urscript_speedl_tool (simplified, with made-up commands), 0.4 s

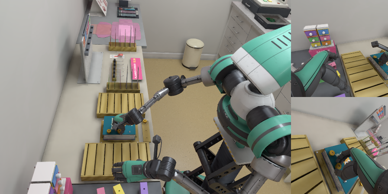R -59 965 820, -1 100 0, -63 -1 78, 20, tips 14 30 124, 25 65 125, 7 66 126, -10 42 56, -22 42 51. L 6 830 525, -10 83 55, 99 1 16, 96, tips 15 12 123, 21 -106 124, 4 -106 125, -13 -107 122, -28 -104 102. Base. Camera 1001, 6 65 75, 100 -9 0

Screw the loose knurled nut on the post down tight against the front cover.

right: speedl(in_tool([-0.006, 0.001, 0.001, 0.03, -0.02, -1.89]), a=5)
right: rq_move(170)
right: set_thumb([0.002, -0.016, 0.000])
right: set_index([-0.001, 0.009, 0.000])
right: set_middle([-0.002, 0.010, 0.000])
right: set_ring([0.001, -0.005, 0.013])
right: set_little([-0.002, -0.002, 0.011])
left: speedl(in_tool([0.000, 0.000, 0.000, 0.00, 0.00, 0.00]), a=5)
left: rq_move(0)
left: set_thumb([0.000, 0.000, 0.000])
left: set_index([0.000, 0.000, 0.000])
left: set_middle([0.000, 0.000, 0.000])
left: set_ring([0.000, 0.000, 0.000])
left: set_little([0.000, 0.000, 0.000])
set_base([0.000, 0.000, 0.000])
